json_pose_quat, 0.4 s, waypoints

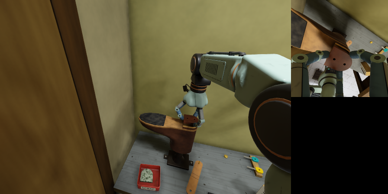R 490 -77 293, 0 1 -100, -43 -90 -1, 55, tips 0 -36 140, 30 18 138, -31 17 138. Base. Head -9 29. Camera 65 196 668, 86 -14 -49, -16 -99 0
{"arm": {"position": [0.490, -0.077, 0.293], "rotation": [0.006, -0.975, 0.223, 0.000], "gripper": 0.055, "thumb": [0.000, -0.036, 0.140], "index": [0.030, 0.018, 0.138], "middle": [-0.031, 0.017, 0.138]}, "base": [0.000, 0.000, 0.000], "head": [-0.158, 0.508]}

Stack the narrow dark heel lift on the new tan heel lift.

{"arm": {"position": [0.490, -0.077, 0.283], "gripper": 0.040, "thumb": [0.000, -0.025, 0.136], "index": [0.018, 0.011, 0.134], "middle": [-0.018, 0.011, 0.134]}}
